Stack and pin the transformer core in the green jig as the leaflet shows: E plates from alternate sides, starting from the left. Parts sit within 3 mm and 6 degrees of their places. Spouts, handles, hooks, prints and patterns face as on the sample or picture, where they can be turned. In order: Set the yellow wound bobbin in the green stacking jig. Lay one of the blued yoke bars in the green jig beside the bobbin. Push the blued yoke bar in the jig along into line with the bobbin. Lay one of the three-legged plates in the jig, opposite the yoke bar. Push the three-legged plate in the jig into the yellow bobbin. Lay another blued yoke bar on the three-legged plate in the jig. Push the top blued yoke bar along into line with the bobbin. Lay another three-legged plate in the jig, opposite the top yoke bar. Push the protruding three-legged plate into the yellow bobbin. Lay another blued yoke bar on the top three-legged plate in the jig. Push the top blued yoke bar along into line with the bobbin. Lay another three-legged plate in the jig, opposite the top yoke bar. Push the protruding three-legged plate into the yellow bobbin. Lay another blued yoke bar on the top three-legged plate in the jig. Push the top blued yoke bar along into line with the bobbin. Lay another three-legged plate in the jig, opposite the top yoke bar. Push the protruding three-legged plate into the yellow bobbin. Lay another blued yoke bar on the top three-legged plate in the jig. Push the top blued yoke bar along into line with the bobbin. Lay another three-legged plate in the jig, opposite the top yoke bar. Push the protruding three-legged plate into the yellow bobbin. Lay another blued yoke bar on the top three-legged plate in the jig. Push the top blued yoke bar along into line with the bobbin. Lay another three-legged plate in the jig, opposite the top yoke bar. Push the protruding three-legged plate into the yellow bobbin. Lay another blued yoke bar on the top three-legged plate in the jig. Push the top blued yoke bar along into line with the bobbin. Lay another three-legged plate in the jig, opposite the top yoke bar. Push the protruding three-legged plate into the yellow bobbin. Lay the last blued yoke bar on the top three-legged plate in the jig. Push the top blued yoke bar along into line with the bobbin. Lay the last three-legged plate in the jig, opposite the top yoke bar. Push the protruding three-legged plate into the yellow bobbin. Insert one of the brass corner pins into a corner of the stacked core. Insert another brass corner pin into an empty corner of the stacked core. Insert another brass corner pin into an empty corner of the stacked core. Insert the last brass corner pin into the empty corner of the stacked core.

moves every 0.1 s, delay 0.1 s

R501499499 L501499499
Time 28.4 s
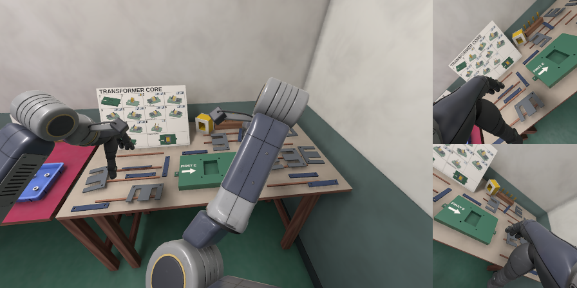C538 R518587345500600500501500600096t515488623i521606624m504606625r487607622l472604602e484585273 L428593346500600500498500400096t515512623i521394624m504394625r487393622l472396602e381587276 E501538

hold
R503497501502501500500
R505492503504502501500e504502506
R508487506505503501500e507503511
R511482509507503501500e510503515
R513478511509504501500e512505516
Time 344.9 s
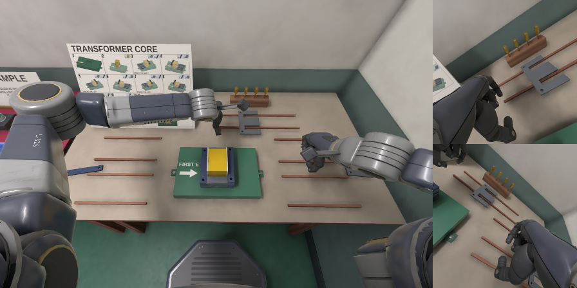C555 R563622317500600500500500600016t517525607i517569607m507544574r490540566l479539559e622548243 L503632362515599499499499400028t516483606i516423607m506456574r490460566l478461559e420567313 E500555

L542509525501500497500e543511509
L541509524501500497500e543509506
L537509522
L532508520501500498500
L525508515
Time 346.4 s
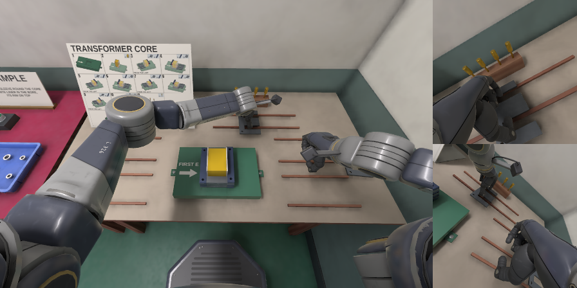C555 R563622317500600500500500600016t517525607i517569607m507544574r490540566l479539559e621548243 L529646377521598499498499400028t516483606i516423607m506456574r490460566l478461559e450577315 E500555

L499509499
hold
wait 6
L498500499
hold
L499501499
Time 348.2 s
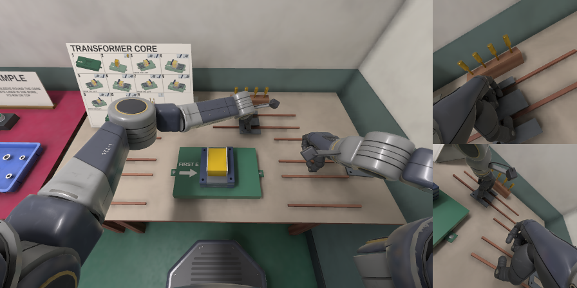C555 R563622317500600500500500600016t517525607i517569607m507544574r490540566l479539559e621548243 L529648377521598499498499400027t516482606i516423607m506456574r490460566l478461559e450578314 E500555

hold
Lt501495500i501505500
hold
Li501505500
Lt500502500i499500500
Lt500497499i501505499m500500499r500500499l501500499
Lt500491497i501510496m500500497r500500497l501500497
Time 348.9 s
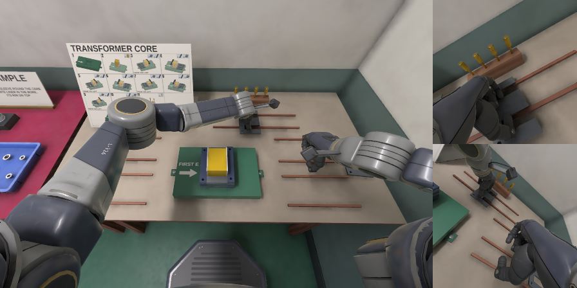C555 R563622317500600500500500600016t517525607i517569607m507544574r490540566l479539559e621548243 L529648377521598499498500400023t517480607i517427607m506456574r490460566l479461559e450578315 E500555

Lt501486496i503514495
Li502514495m500500497r500500497l501500497
Lt501485495i503515494m500500497r500500497
Li502515494m500500497l500500498
Lm500500497r500500497l500500498
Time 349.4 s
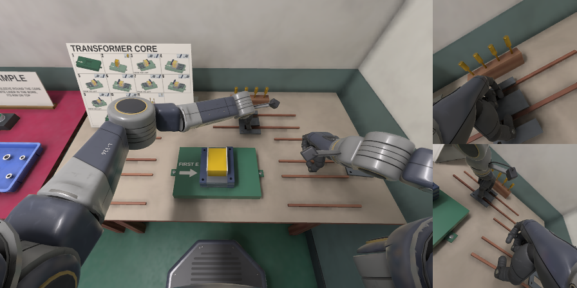C555 R563622317500600500500500600016t517525607i517569607m507544574r490540566l479539559e621548243 L529648377521598499498500400023t517480607i517427608m506456569r490460561l479461555e450578315 E500555

hold
Lm500500497r500499497l500499498
hold
Lm500500497r500499498l500499498
L499499499
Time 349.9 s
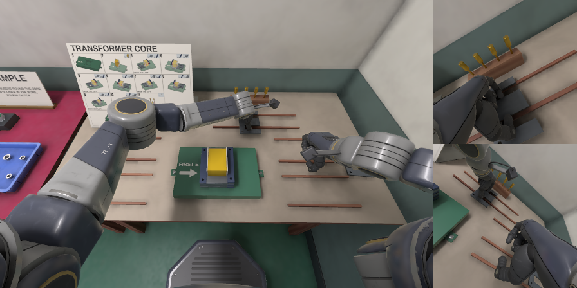C555 R563622317500600500500500600016t517525607i517569607m507544574r490540566l479539559e621548243 L529648377521598499498500400023t517480607i517427608m506456564r490459557l478460552e450578315 E500555

L499497499
L499494499m500499499r500499499l500499499
L499490499
L499487499
L499486499r499498499
L499487499
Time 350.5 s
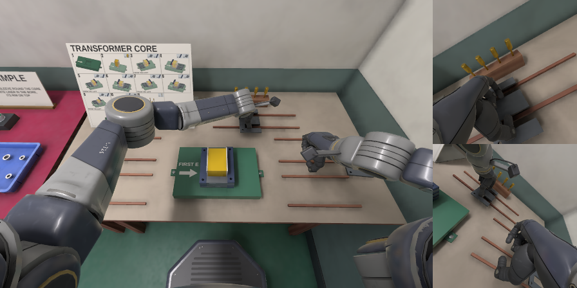C555 R562622317500600500500500600016t517525607i517569607m507544574r490540566l479539559e621548242 L529644377521598499498500400023t517480607i517427608m506455563r490458556l478459551e449576315 E500555

L499490499
L500494499
hold
hold
hold
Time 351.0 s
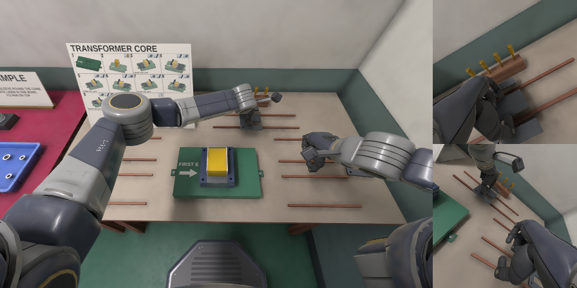C555 R562622317500600500500500600016t517525607i517569607m507544574r490540566l479539559e621548242 L529641377521598499498500400023t517480607i517427608m506455563r490457556l478459551e448575315 E500555

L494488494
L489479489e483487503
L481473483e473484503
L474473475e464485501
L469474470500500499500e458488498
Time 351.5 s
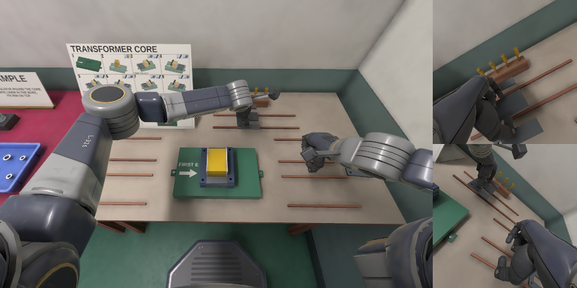C555 R562622317500600500500500600016t517525607i517569607m507544574r490540566l479539559e621548242 L522632370521598500498500400023t517480607i517427608m506455563r490457556l478459551e437570316 E500555

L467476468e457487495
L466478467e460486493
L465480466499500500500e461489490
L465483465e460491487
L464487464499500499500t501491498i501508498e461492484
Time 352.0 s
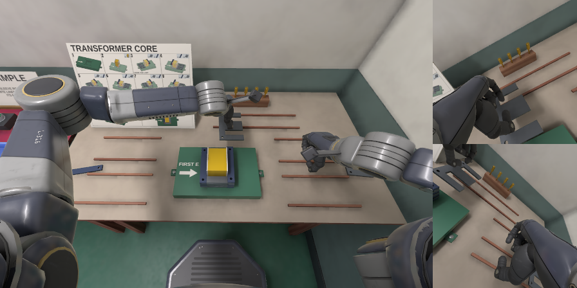C555 R563622317500600500500500600016t517525607i517569607m507544574r490540566l479539559e622548243 L504621353523597500498500400003t518467602i519441602m506455563r490457556l478459551e414563312 E500555

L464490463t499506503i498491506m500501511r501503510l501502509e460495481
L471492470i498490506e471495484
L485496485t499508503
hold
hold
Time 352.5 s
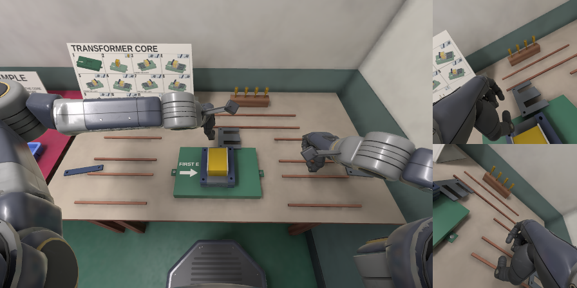C555 R563622317500600500500500600016t517525607i517569607m507544574r490540566l479539559e622548243 L493617342523597499498500400013t517473606i517433608m506456574r491460566l479461559e402561306 E500555

L506507505497500500500t500502501i500498500
L512514511494500501500t499509501i499491500
L518523517491500501500t498509500
L521529521489500501500t499507500
L521531520489500501500e532513513
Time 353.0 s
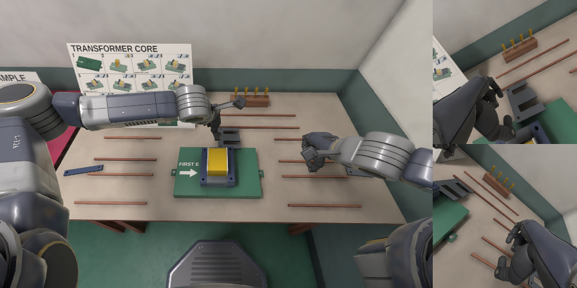C555 R563622317500600500500500600016t517525607i517569607m507544574r490540566l479539559e622548243 L500627348522597487498487401026t515482606i516424608m506456574r491460566l479461560e412566310 E500555

L519528518490501501500
L514523513493501501500
L509517509495500501500
L504509504
hold
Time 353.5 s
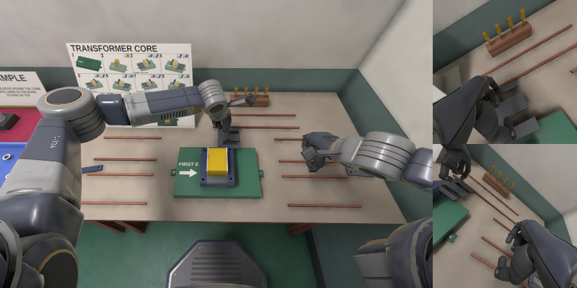C555 R563621317500600500500500600016t517525607i517569607m507544574r490540566l479539559e622548242 L507638355520594474498474404028t516483607i516424608m506456574r491460566l479461560e423571314 E500555

hold
hold
L499508500
L499517500
L499519499e502508499
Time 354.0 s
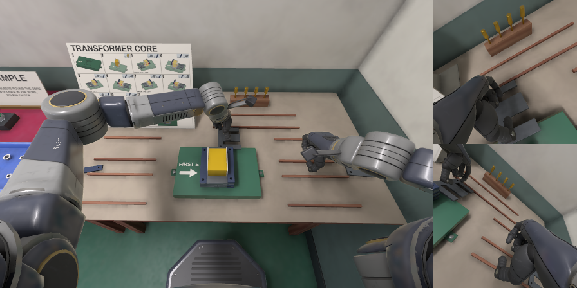C555 R563621317500600500500500600016t517525607i517569607m507544574r490540566l479539559e622548243 L507642355520595474498474403028t516483607i516424608m506456574r491460566l479461560e424573314 E500555

L498515499e501506499
L499508499e501504499
hold
hold
Lt501500500
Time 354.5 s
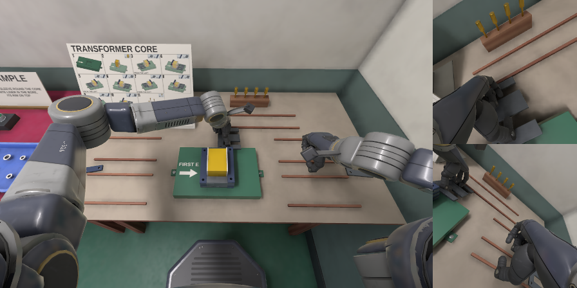C555 R563622317500600500500500600016t517525607i517569607m507544574r490540566l479539559e622548243 L507646355520595474498474403028t516483607i516424608m506456574r491460566l479461560e424575313 E500555

hold
L499498499
L499497499
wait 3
Lt500495500i500505500
hold
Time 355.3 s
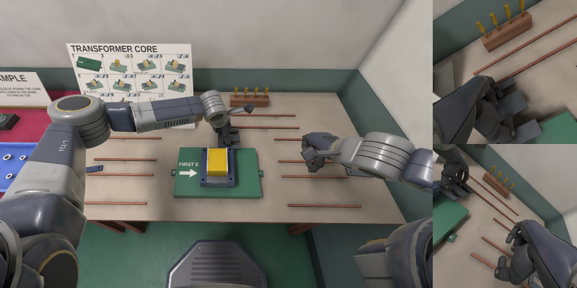C555 R563622317500600500500500600016t517525607i517569607m507544574r490540566l479539559e622548243 L507646355520595474498474403026t516482607i516425608m506456574r491460566l479461560e424575313 E500555

Lt500495500i500505500
Lt500501499i500501499
Lt500494498i501508497m500500499r500500499l500500499
Lt501487496i503514494m500500497r500500497l500500497
Lt501482495i503518492
Lm500500497r500500497l501500497
Lt501481494i503519492m500500497r500500497l501499498
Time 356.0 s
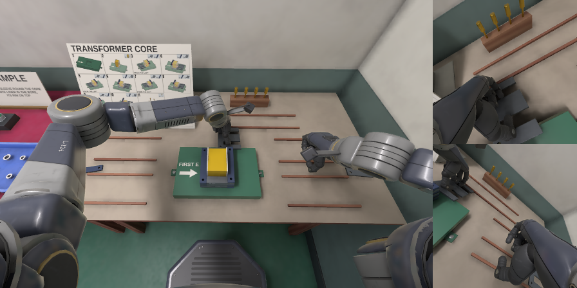C555 R563622317500600500500500600016t517525607i517569607m507544574r490540566l479539559e622548243 L507646355520595474498474403023t517480607i517428608m506456571r491460563l479461557e424575313 E500555

Lm500500497l501499498
Lm500500497r499500497l500500498
hold
Lt501481493i504519491m500500497r500499497l500500498
hold
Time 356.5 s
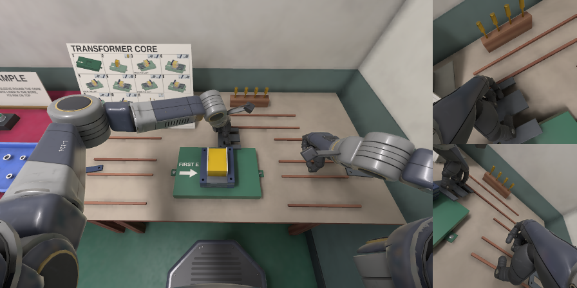C555 R563622317500600500500500600016t517525607i517569607m507544574r490540566l479539559e622548243 L507646355520595474498474403023t517480607i517428608m506456567r490460559l479460554e424575313 E500555

Lm500500497l500499498
L500499499
L500497499m500499498r499499499l500499499
L500494499
L499490500
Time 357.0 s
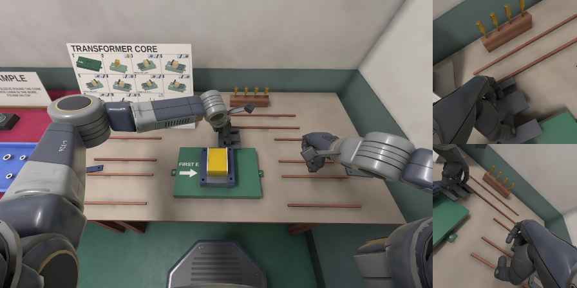C555 R563622317500600500500500600016t517525607i517569607m507544574r490540566l479539559e622548242 L507645354520595474498474403023t517480607i518428609m506456563r490459557l478459551e424575313 E500555

L499487500r500498499
L499487499
L499487499
L499490499
L499494499
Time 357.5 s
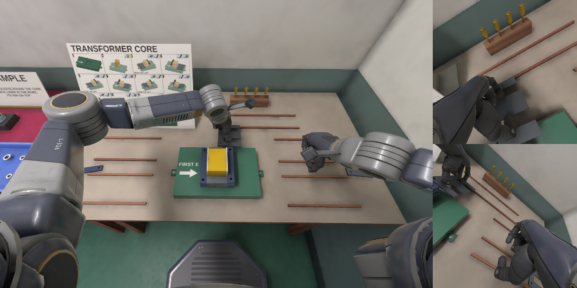C555 R563622317500600500500500600016t517525607i517569607m507544574r490540566l479539559e622548242 L507640355520595474498474403023t517480607i518428609m506455563r490457556l478459551e423572313 E500555

hold
hold
hold
L498490500
L496481501e497489501
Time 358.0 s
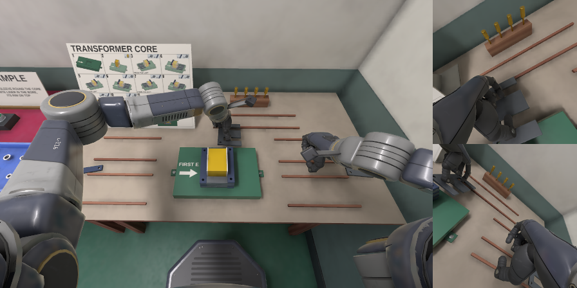C555 R563622317500600500500500600016t517525607i517569607m507544574r490540566l479539559e622548242 L507638355520595474498474403023t517480607i518428609m506455563r490457556l478459551e423572313 E500555

L492475502502499499500e492485500
L487474502e488487498
L479473501503500500500e481486495
L473474498504500500500
L469478492505499500500
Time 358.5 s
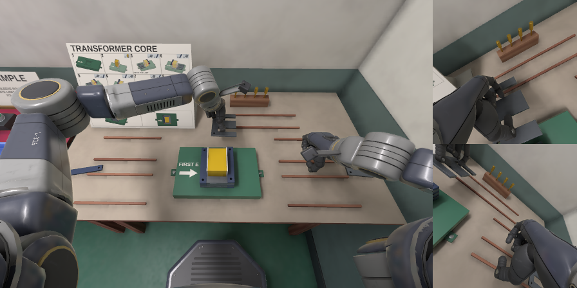C555 R563622317500600500500500600016t517525607i517569607m507544574r490540566l479539559e622548242 L499625356521596479499479402023t517480607i518428609m506455563r490457556l478459551e414564311 E500555

L468482486506499500500
L468488479506499500500t502481493e468493482
L470492475505499500500e468493480
L473496471505499500500e471496479
L476499468505499500500e472500478
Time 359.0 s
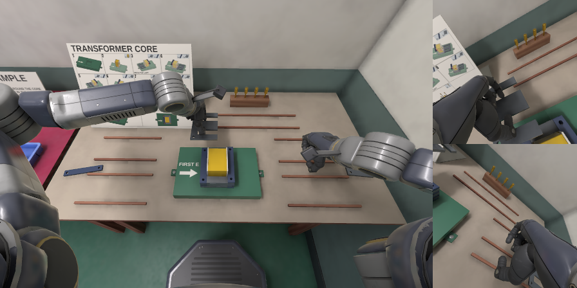C555 R563622317500600500500500600016t517525607i517569607m507544574r490540566l479539559e622548242 L483619345521597490501490401023t517480607i518428609m506455563r490457556l478459551e396561301 E500555

L479502466504499500500e476501479
L482506465503499500500e479504480
L486509465503500500500e485506483
L490512465503500500500e489510486
L495514470502499500500e494512492
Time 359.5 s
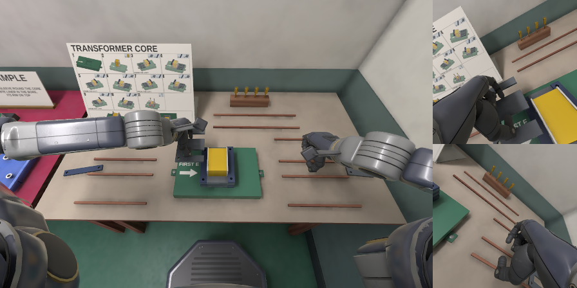C555 R563621317500600500500500600016t517525607i517569607m507544574r490540566l479539559e622547243 L474623327521598498502497400023t517480608i518428609m506455563r490457556l478459551e386563291 E500555

L500515476502500500500
L504516484
L506514491
L504508496
hold
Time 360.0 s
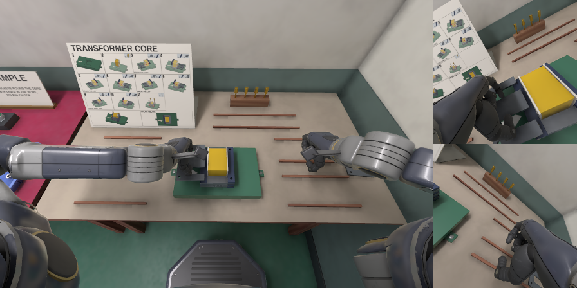C555 R563622317500600500500500600016t517525607i517569607m507544574r490540566l479539559e622548243 L475631320522598499502499400023t517480608i518428608m506455563r490457556l478459551e387571291 E500555

hold
hold
L500499499500500501500
L502500499
L503500499500501501500t503481492
L503500498
